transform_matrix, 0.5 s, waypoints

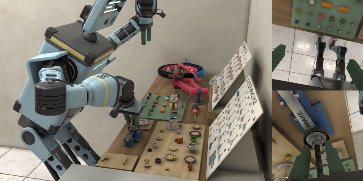R 390 -199 73, 8 42 -90, -98 18 0, 27. L 354 213 354, 0 0 -100, 0 -100 0, 110. Base. Camera 715 -1389 627, -24 92 -32, 97 25 -1
right matrix: -0.167 -0.983 0.078 0.390 -0.887 0.184 0.423 -0.199 -0.430 0.001 -0.903 0.073; gripper: 0.027
left matrix: 1.000 0.003 0.001 0.354 0.003 -1.000 0.000 0.213 0.001 0.000 -1.000 0.354; gripper: 0.110
base: 0.000 0.000 0.000

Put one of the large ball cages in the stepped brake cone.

right matrix: -0.167 -0.983 0.082 0.396 -0.891 0.186 0.415 -0.196 -0.423 -0.004 -0.906 0.161
left matrix: 1.000 0.003 0.001 0.353 0.003 -1.000 0.001 0.212 0.001 -0.001 -1.000 0.354
